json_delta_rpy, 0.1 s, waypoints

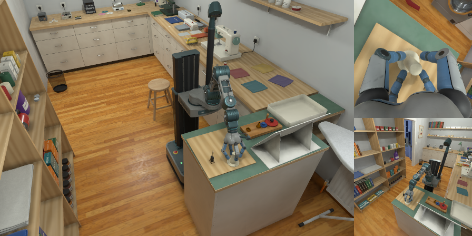R 700 -70 947, 38 -7 -92, -25 -97 -3, 54, tips 0 -37 158, 36 0 157, 0 36 158, -36 0 157. Base. Camera 1497 -742 2070, -72 28 -63, 39 92 -3

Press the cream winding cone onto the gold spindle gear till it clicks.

{"arm": {"position": {"x": -1.0, "y": 0.3, "z": -7.1}, "rotation": {"roll": 0.2, "pitch": -0.1, "yaw": -0.1}, "index": {"index_x": 0.1, "index_y": 0.0, "index_z": -0.1}, "middle": {"middle_x": 0.0, "middle_y": -0.1, "middle_z": -0.2}, "ring": {"ring_x": -0.1, "ring_y": 0.0, "ring_z": -0.1}}}
